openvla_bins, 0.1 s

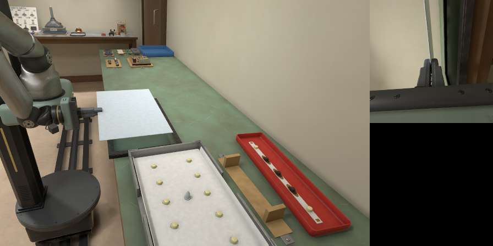R -319 -43 880, 94 -10 32, -7 87 48, 2. Base. Camera 461, 6 -87 -48

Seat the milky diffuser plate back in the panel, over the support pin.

130 131 123 128 128 128 1 128 128 128
